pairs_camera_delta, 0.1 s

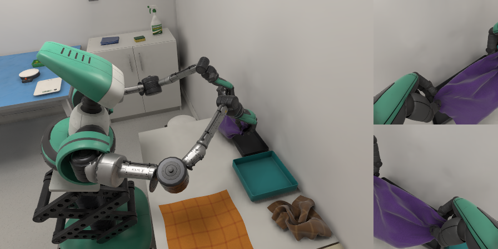R 243 16 1042, 0 67 74, 95 -22 20, 0, tips 16 43 123, 21 58 126, 4 56 125, -12 52 121, -27 54 109. L 193 -106 1172, 8 87 48, -98 15 -11, 0, tips 16 -46 121, 20 -59 125, 5 -57 124, -12 -53 122, -27 -55 110. Base. Camera 802, -5 -78 -63

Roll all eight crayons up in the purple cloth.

R: position x=+14 y=-1 z=+2 rotation rx=+0.1 ry=+0.3 rz=-0.2 thumb thumb_x=+1 thumb_y=+11 thumb_z=-4 index index_x=-1 index_y=-11 index_z=-4 middle middle_x=+0 middle_y=-3 middle_z=-1 ring ring_x=+0 ring_y=+1 ring_z=+0 little little_x=+0 little_y=+0 little_z=+0 | L: position x=+13 y=+0 z=+3 rotation rx=+0.1 ry=+0.1 rz=-0.3 thumb thumb_x=+2 thumb_y=-17 thumb_z=-8 index index_x=+0 index_y=+15 index_z=-6 middle middle_x=+0 middle_y=+5 middle_z=-2 ring ring_x=+0 ring_y=+0 ring_z=+0 little little_x=+0 little_y=+0 little_z=+0 | base forward=+0 left=+0 turn_left=+0.0
